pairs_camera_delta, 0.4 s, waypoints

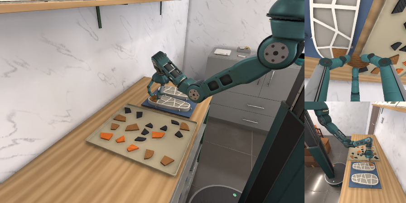R 20 -36 1083, -25 85 46, -60 24 -76, 33, tips 0 -23 152, 23 13 152, -22 12 152. Base. Camera 622, 1 -86 -51

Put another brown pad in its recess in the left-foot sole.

position x=+6 y=-25 z=+50 rotation rx=+0.0 ry=+29.1 rz=+25.0 grip=-15 thumb thumb_x=+0 thumb_y=+7 thumb_z=-3 index index_x=-9 index_y=-4 index_z=-3 middle middle_x=+10 middle_y=-5 middle_z=-4 | base forward=+0 left=+0 turn_left=+0.0
